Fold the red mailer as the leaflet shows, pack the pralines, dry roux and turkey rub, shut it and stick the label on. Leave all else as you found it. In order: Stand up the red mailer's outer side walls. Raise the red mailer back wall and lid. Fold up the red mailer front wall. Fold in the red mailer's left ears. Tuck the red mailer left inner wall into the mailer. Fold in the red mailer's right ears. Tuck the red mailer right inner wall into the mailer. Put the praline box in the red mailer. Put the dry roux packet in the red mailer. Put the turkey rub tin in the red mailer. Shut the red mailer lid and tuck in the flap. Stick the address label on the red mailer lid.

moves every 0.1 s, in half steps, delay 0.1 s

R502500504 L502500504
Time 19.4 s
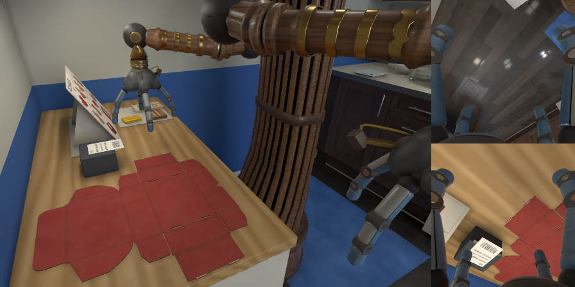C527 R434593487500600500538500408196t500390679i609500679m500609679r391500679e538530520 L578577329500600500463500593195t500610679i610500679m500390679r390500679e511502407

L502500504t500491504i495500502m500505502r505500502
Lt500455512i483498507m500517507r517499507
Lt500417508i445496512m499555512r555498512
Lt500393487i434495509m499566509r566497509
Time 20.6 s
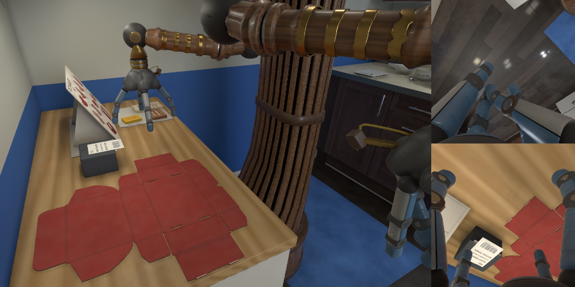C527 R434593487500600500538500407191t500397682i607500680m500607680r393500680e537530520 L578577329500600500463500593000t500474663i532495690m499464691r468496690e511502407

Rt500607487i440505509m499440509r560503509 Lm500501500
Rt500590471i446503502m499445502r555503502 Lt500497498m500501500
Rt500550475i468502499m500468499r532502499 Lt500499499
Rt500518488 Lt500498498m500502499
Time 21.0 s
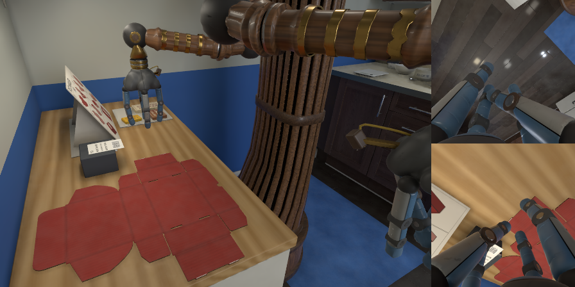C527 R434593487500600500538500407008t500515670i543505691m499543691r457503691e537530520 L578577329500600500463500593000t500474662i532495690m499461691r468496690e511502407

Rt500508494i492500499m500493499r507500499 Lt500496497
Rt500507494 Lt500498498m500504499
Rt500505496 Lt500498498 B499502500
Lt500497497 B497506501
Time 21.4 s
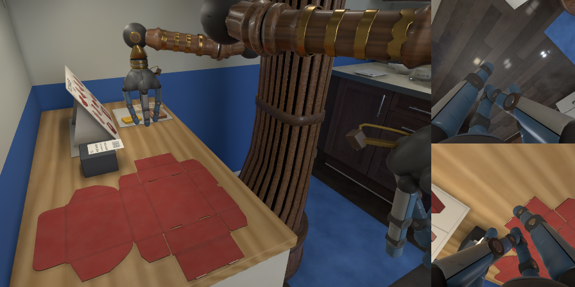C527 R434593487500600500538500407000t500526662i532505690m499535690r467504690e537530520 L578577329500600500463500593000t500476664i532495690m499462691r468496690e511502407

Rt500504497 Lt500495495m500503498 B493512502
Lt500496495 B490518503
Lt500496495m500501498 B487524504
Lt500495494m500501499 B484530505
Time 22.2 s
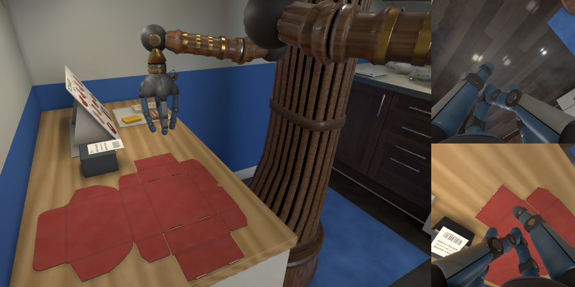C527 R456593468500600500540500408000t500527661i532505690m499535690r467504690e556530505 L603578313500600500460500592000t500472659i532495690m499465689r468496690e532502392

Rt500502498 Lt500503503 B475547508
Lt500501502 B474548508
Rt500501499 Lm500502500 B473549508
Lt500497498m500505499 B473549508
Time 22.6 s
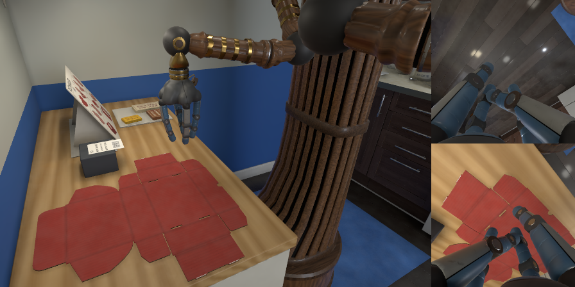C527 R476593450500600500542500409000t500526662i532505690m499535690r467504690e575530491 L627578300500600500458500591000t500473661i532495690m499465689r468496690e554502376

Lm500506499 B474548508
Rt500501499 Lm500506499 B475546508
Rt500502499 Lt500498498 B476543508
Lm500502500 B478540507
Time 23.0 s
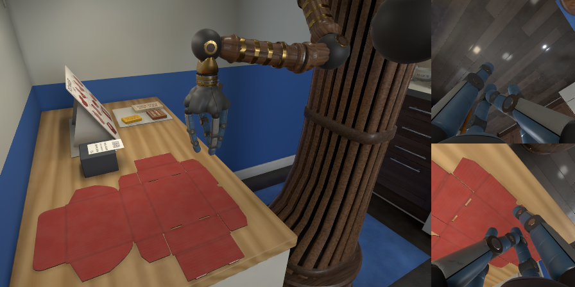C527 R497593433500600500545500411000t500526662i532505690m499535690r467504690e595531476 L653578286500600500456500590000t500472661i532495690m499467689r468496690e577502361

Rt500504497 B480536506
Rt500502498 Lt500498498m500502499 B482532505
Rt500504496 Lm500501499 B485527504
Rt500503497 B489522504
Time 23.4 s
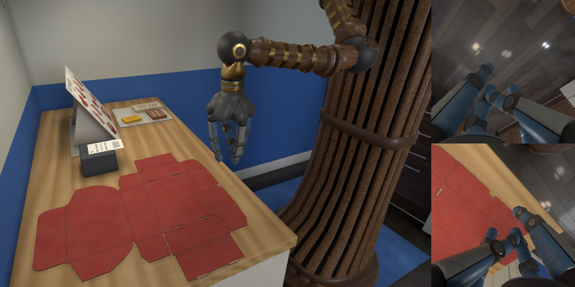C527 R513593421500600500546500411000t500527662i532505690m499535690r467504690e611531465 L671578277500600500454500589000t500472661i532495690m499466689r468496690e595502350

Rt500502498 Lt500499499m500504499 B491516504
Rt500502498 Lm500503500 B492510503
Rt500502498
Rt500502498m500498499 Lm500504499
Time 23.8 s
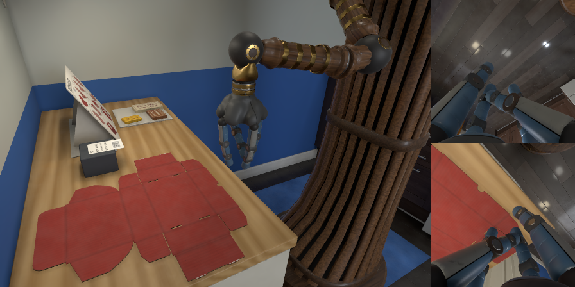C527 R519593416500600500547500412000t500526662i532505690m499535690r467504690e616530459 L677577273500600500454500589000t500472661i532495690m499466689r468496690e602502344

Rt500501499 Lt500499499m500505499
Lm500502500
Rm500501500 Lt500499499m500501500
Rm500501501
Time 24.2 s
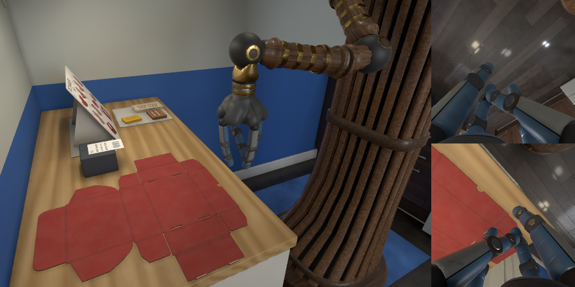C527 R519593416500600500547500412000t500526662i532505690m499534689r467504690e617530459 L678577273500600500454500589000t500473661i532495690m499466690r468496690e603503345

Lm500502499
Rm500498500
Rm500495499
Lm500506499
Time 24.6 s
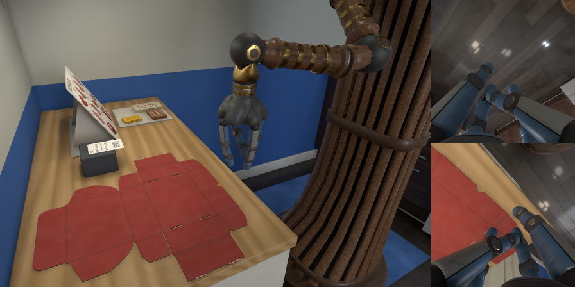C527 R519593416500600500547500412000t500526662i532505690m499536690r467504690e617530459 L678577273500600500454500589000t500473661i532495690m499466689r468496690e603503345

Lm500505499
Lm500505499
L502498506m500502500
L505498509501498497500
L506496511t500499499m500502500e494510508
L506494513501498497500m500502499e495514510
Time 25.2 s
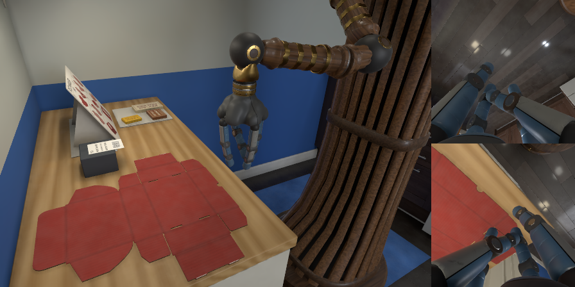C527 R519593416500600500547500412000t500526662i532505690m499535690r467504690e617530459 L678577274501600500453500588000t500473661i532495690m499466690r468496690e603503345

R501500504 L510494516503496495500e495514510
L510492518503496495500t500499500e494516513
L510490518503496495500m500498501e494518515
L511488520502496493500t500497497e494520515
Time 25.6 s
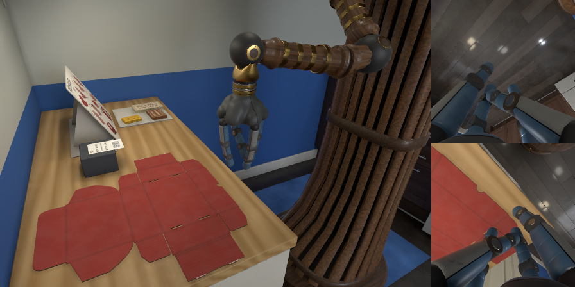C527 R519593416500600500547500412000t500526662i532505690m499535690r467504690e617530459 L680576277504600502451500587000t500473661i532495690m499466689r468496690e603506347

L511486520504496492500e493522517
L510484518503496491500m500502500e496526518
L508482516501494489500m500503500e494528521
L504478513499494490500t500499499m500504499e493528523
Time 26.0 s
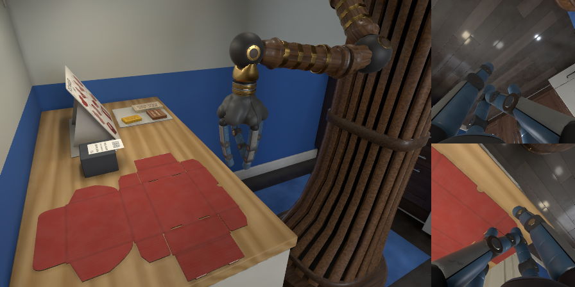C527 R519593416500600500547500412000t500526662i532505690m499535690r467504690e617530459 L682573280510599504448502586000t500472660i532495690m499462691r468496690e602512350

L501476508498496488500m500506499e496530525
L497476503497498486500e496532527
L491474492493500485500e497534528
L482472483491504486500t500499499e498534530
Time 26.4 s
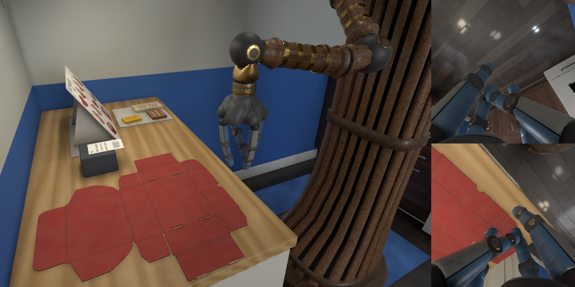C527 R519593416500600500547500412000t500526662i532505690m499535690r467504690e617530459 L683567281520598503446508584000t500472661i532495690m499463691r468496690e602519356

L470470474489506485500m500504499e498534532
L461470467487510485500e499536534
L448472458483512487500m500504499e499536534
L435476456481514487500e499534536
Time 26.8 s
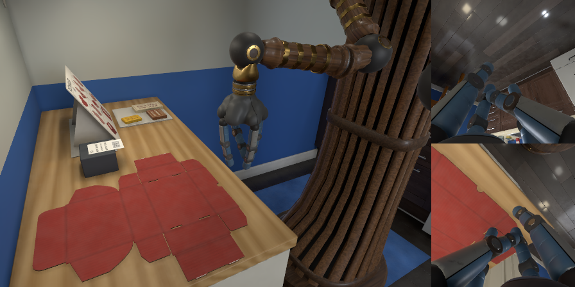C527 R519593416500600500547500412000t500526662i532505690m499535690r467504690e617530459 L677560275531595494452521585000t500473661i532495690m499464690r468496690e603527362

L422480456481518487500t500499499e500534538
L411482460482520489500m500503499e503536539
L397488465480522492500e504536539
L385494471480524492500e505534540
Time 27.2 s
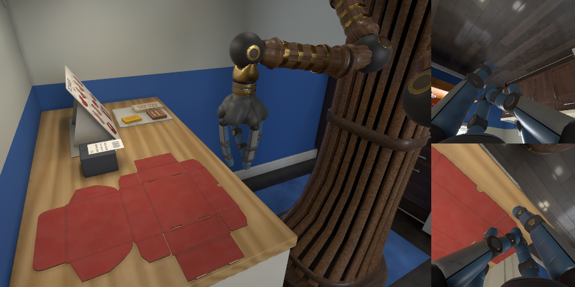C527 R519593416500600500547500412000t500526662i532505690m499535690r467504690e617530459 L660556264538590477465537586000t500473661i532495690m499464690r468496690e604535371

L373502481483526493500m500502499e508534542
L363510493484528497500e510534543
L352518505485530499500e511534545
L339526518485532501500m500502500e511532545
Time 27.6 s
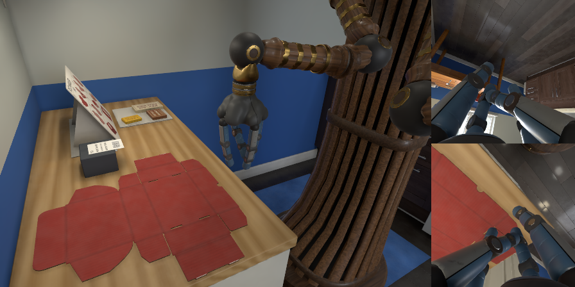C527 R519593416500600500547500412000t500526662i532505690m499535690r467504690e617530459 L632556258537583459484549586000t500473661i532495690m499465690r468496690e606544381

L327532532489536504500e511528545
L312534548491542505500t500499499m500503500e508524544
L293530567492550509500m500502500e505522540
L274522586494558513500e502518537
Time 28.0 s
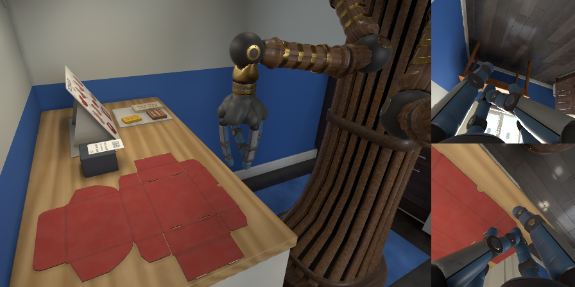C527 R519593416500600500547500412000t500526662i532505690m499535690r467504690e617530459 L593562264524580444506556583000t500473661i532495690m499464690r468496690e610552392

L257506605496566514500m500504499e493508530
L250488624496574518500e485500520
L253466638497576522500t500499499e478494510
L271444642497572522500e470486493
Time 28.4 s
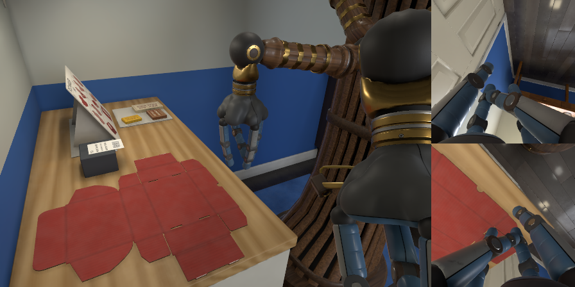C527 R519593416500600500547500412000t500526662i532505690m499535690r467504690e617530459 L539564285488578438538561569000t500473661i532495690m499465690r468496690e610555401

L295426636496568525500t500499500m500502499e465476478
L324418624498560524500e466470467
L353414608499552522500e464464455
L377416594498546520500t500498498m500499500e467460446
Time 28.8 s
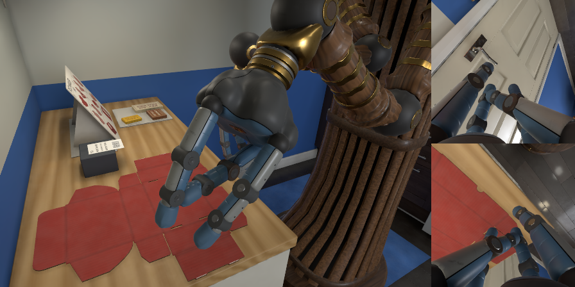C527 R519593416500600500547500412000t500526662i532505690m499535690r467504690e617530459 L492550315449571452556570544000t500472661i532495690m499465690r468496690e605552399

L400424584499542517500m500498501e471456440
L417430580500540513500t500498498e475454439
L431440576499538511500e477452438
L443450574501536508500m500503500e481452437
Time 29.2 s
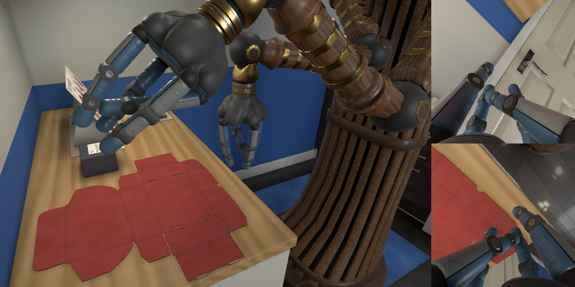C527 R519593416500600500547500412000t500526662i532505690m499535690r467504690e617530459 L467534335430565470560576525000t500471660i532495690m499462691r468496690e600545388

L456462570501532504500e485450437
L467472566501530502500m500505499e488450439
L476484561500530500500m500506499e492450439
L484496554501528497500m500506499e495450441
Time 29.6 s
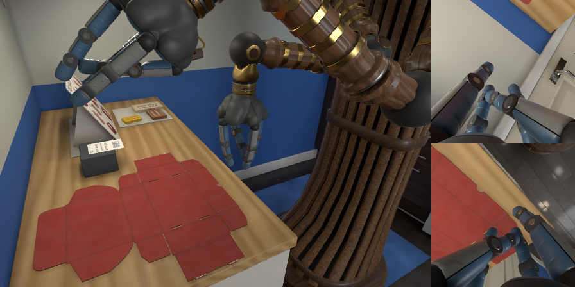C527 R519593416500600500547500412000t500526662i532505690m499535690r467504690e617530459 L456526352423563488562578511000t500471660i532495690m499462691r468496690e599537376

L492502547503526495500e496448444
L501512542504524492500e497448446
L508520535503522491500m500504499e500448449
L513526527503518491500t500499499e501450451
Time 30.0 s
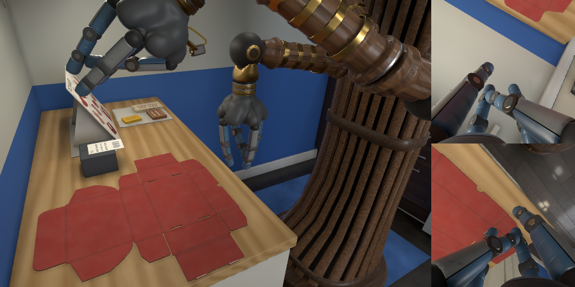C527 R519593416500600500547500412000t500526662i532505690m499535690r467504690e617530459 L453528364425566503566575500000t500472660i532495690m499462691r468496690e601529365

L519530519503516489500e504450454
L523534513504516488500m500505498e502452457
L528536508504514486500e504452461
L530540502504510486500m500502499e502456463
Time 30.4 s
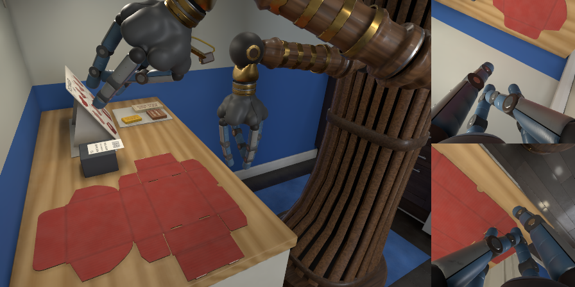C527 R519593416500600500547500412000t500526662i532505690m499535690r467504690e617530459 L457535370432572513572569493000t500472660i532495690m499464690r468496690e605521356

L533538497504508486500e504456467
L537540496506506485500m500506498e505460471
L538538494506506485500e504460473
L537540490504506488500e501464477
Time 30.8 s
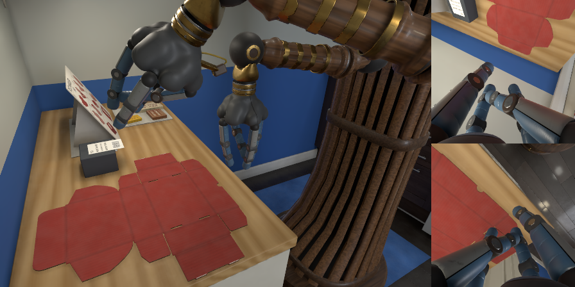C527 R519593416500600500547500412000t500526662i532505690m499535690r467504690e617530459 L464545370440578519578562491000t500471660i532495690m499465689r468496690e609514348

L536538488504504488500m500502500e499466479
L537534490504502488500e499470484
L534532489504500488500e496472487
L532530489503500489500t500500499m500505499e494476489
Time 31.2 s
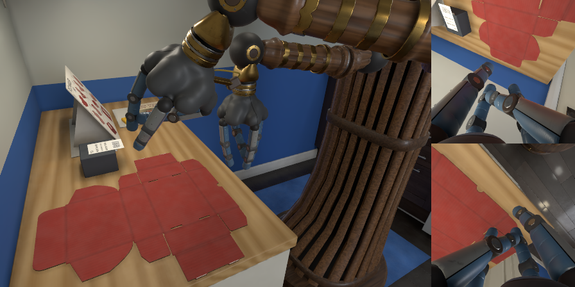C527 R519593416500600500547500412000t500526662i532505690m499535690r467504690e617530459 L472554367448582524583555491000t500471660i532495690m499465689r468496690e614508343

L532528489503500491500e492478490
L528524490503500491500t500500499e493480492
L525520492502500493500t500499499m500501499e490482495
L521516493502500493500e489484497
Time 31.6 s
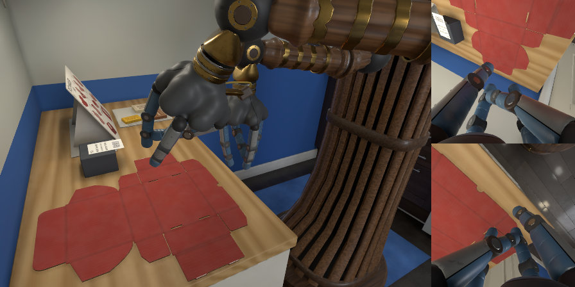C527 R519593416500600500547500412000t500526662i532505690m499535690r467504690e617530459 L479560364454585526587549493000t500472660i532495690m499466689r468496690e617504339

L519514494503500495500m500503499e487490500
L515512499501500496500m500502500e485492501
L510506499t500504503m500501500e482492502
L507502502501500497500m500502499e480494504
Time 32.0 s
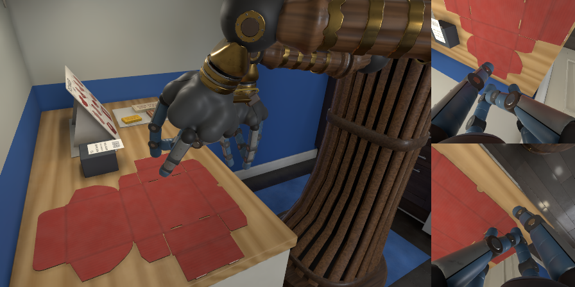C527 R519593416500600500547500412000t500526662i532505690m499535690r467504690e617530459 L483563362457586527589546494000t500472659i532495690m499466689r468496690e619502337

L503502503t500504504m500504499
Lt500498499m500502500
Lm500503500
Lt500496497m500502500
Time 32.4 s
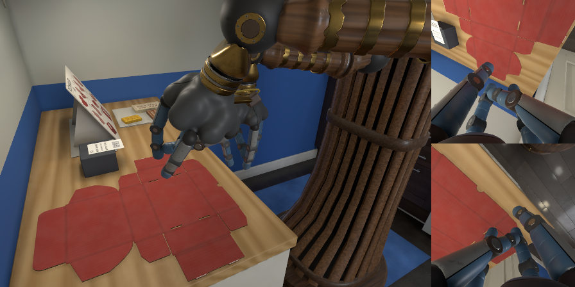C527 R519593416500600500547500412000t500526662i532505690m499535690r467504690e617530459 L483564362458587527589545494000t500476663i532495690m499468688r468496690e619502337

Lt500496496m500502500
Lt500496496
L504500505t500499499
Lt500495495m500502500
L504500505t500495495
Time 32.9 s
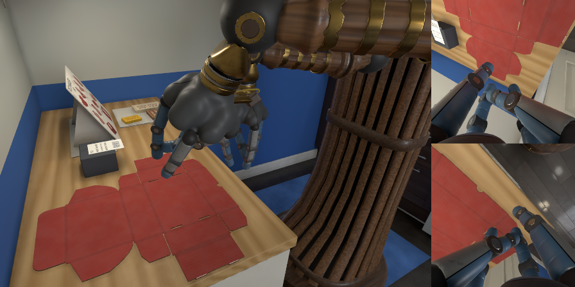C527 R519593416500600500547500412000t500526662i532505690m499535690r467504690e617530459 L483564362458587527589545494000t500474661i532495690m499466689r468496690e619502337

Lt500495496
Lt500495496m500502499
Lt500497497
Lt500498498m500502499
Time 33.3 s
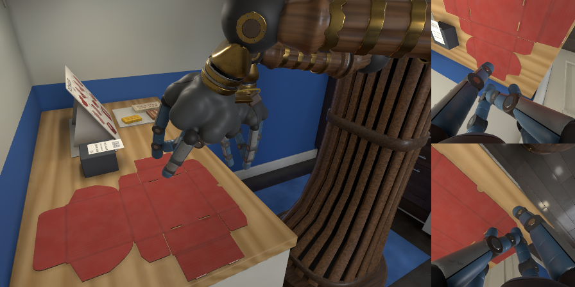C527 R519593416500600500547500412000t500526662i532505690m499535690r467504690e617530459 L484564363458587527589545494000t500473661i532495690m499465690r468496690e620502337

R499500503 Lt500499499
R492498503499500503500 Lt500499499
R488496502499502504500
R482494504497502505500
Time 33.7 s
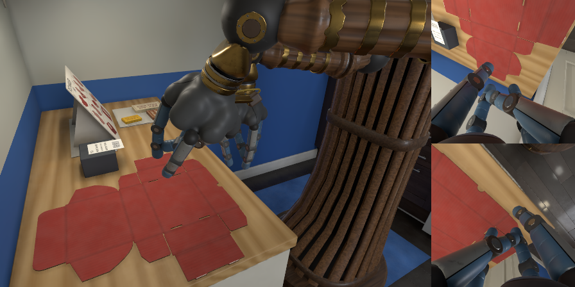C527 R518593416499600500547500412000t500526662i532505690m499535690r467504690e616530459 L484564363458587527589545494000t500472661i532495690m499465689r468496690e620502337

R478490503497502505500e466500494 Lm500502500
R473488503496502508500e463504496
R466488501496504508500e465502495
R463486502495504510500e460502494 L501500504
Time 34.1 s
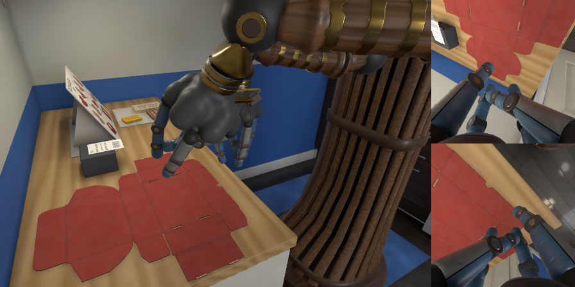C527 R513591416495600499545501411000t500526662i532505690m499535690r467504690e614531459 L484564363458587527589545494000t500473661i532495690m499465690r468496690e620502337

R459482503495504510500e461504496
R455480504496504512500e459504497 Lt500499499
R449478504494504515500e457504498
R446474503494504515500e456506500
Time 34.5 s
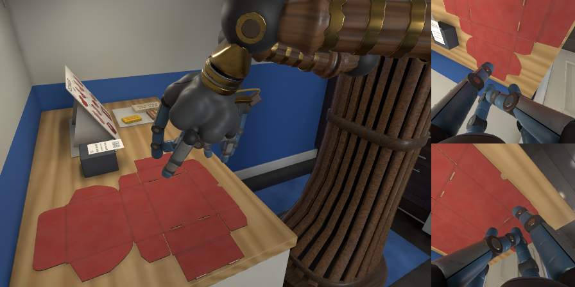C527 R503587416488599496542502409000t500526662i532505690m499535690r467504690e609533460 L483564363458587527589545494000t500473661i532495690m499465690r468496690e619502337

R445474506494504515500e452508501
R442472505492504515500e453508503
R441470505493504517500e451508506
R441468507493506517500e452508508
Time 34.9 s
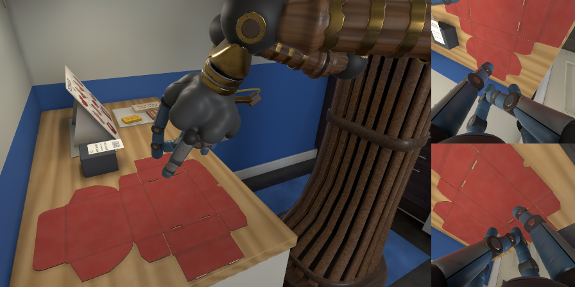C527 R490580416477597493539502408000t500526662i532505690m499535690r467504690e602536462 L483564363458587527589545494000t500473661i532495690m499465690r468496690e620502337

R441466507491506518500e453510510
R439464508492504520500e451510510
R439464508492502520500e450512515
R441464507492502520500e451512517
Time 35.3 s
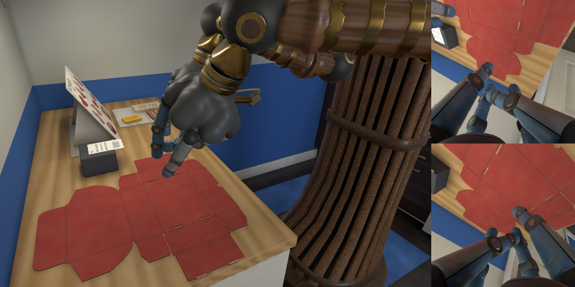C527 R476573416464593489535503406000t500526662i532505689m499535690r467504690e594540466 L483564363458587527589545494000t500473661i532495690m499465690r468496690e620502337

R444464508492504520500e451512518
R448464509492502520500e452512520
R450466508490500520500e453512524
R454466507490500520500e456514525
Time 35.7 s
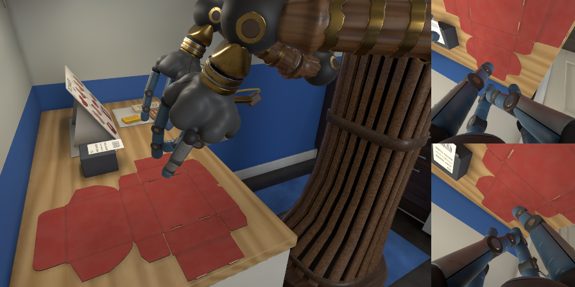C527 R463564417451586485533503406000t500526662i532505689m499535690r467504690e586544471 L483564363458587527589545494000t500473661i532495690m499465690r468496690e620502337

R458468508492500520500e456514527
R462472506492500520500e457514529
R467476503491498518500e458514533
R473480503491496518500e461514534
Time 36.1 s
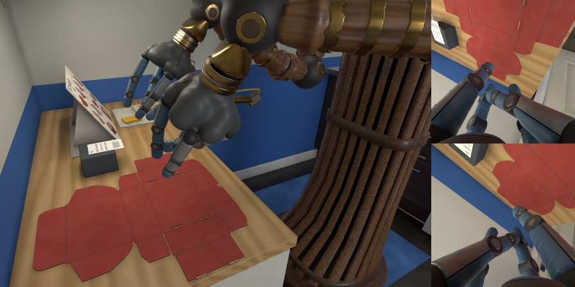C527 R452556417439577481532502405000t500526662i532505689m499535690r467504690e578548479 L483564363458587527589545494000t500473661i532495690m499465690r468496690e620502337

R477484501491496516500e466514537
R485490499490496514500e467514539
R491496499490494514500e471514539
R497504497489492512500e475516540
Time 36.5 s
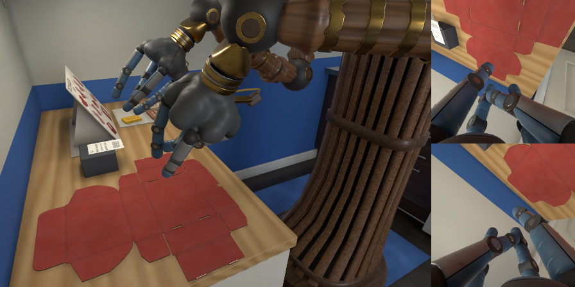C527 R447552417432569475534500406000t500526662i532505689m499535690r467504690e572553488 L483564363458587527589545494000t500473661i532495690m499465690r468496690e620502337

R503508495491492510500e476514542
R511514494490492508500e480514541
R516520492489492506500e484512541
R520522491489490504500e486512539
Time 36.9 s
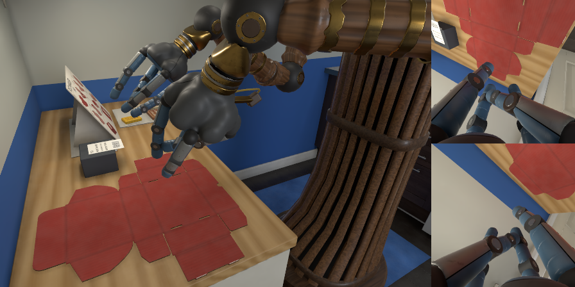C527 R447554414428562467539496408000t500526662i532505689m499535690r467504690e570558499 L483564363458587527589545494000t500473661i532495690m499465690r468496690e620502337

R523520488487490500500e486508534
R523516488487492498500e484506527
R521508487486492496500e482502521
R515500487486492496500e475498515
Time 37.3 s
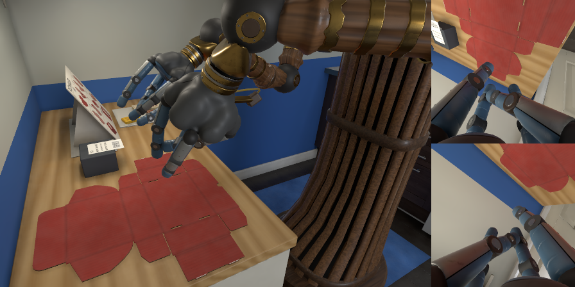C527 R451558411430558458545489411000t500526662i532505689m499535690r467504690e569561509 L483564363458587527589545494000t500473661i532495690m499465690r468496690e620502337

R506488487486492496500e469492508
R500478487485494494500e461490503
R494468489485494494500e455486498
R487462494488494496500e449484498
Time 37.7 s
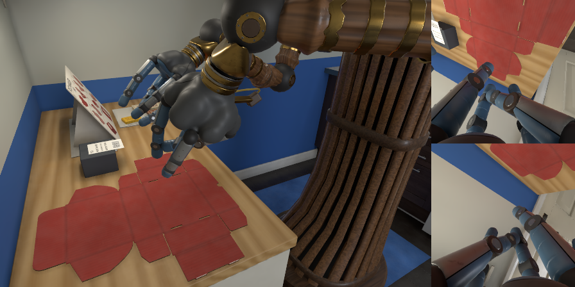C527 R453555407434555449548478415000t500526662i532505689m499535690r467504690e566561513 L483564363458587527589545494000t500473661i532495690m499465690r468496690e620502337

R482456496488494496500e442480498
R479454501490494495500e441478501
R480456504490494495500e440476503
R479456507491494497500e439476508
